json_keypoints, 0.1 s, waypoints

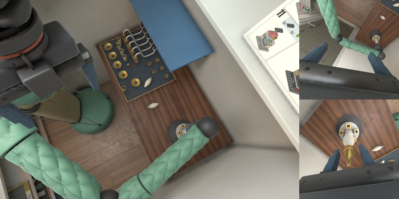R 859 -377 327, 0 0 -100, -100 9 0, 52. L 464 -316 933, -6 -28 -96, 83 51 -20, 110. Base. Camera 601 -399 1215, 5 24 -97, 99 -11 2
{"right": {"points": [859.0, -377.1, 446.6, 894.7, -380.2, 326.6, 823.2, -373.6, 326.7]}, "left": {"points": [470.5, -282.5, 1047.5, 517.8, -283.0, 919.5, 409.5, -349.9, 945.8]}, "base": [0.0, 0.0, 0.000]}

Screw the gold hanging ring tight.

{"right": {"points": [859.2, -376.7, 447.1, 877.2, -375.1, 327.1, 840.5, -377.9, 327.2]}, "left": {"points": [469.6, -283.6, 1047.9, 518.0, -282.5, 920.3, 409.7, -350.1, 944.9]}, "base": [0.1, 0.4, 0.000]}
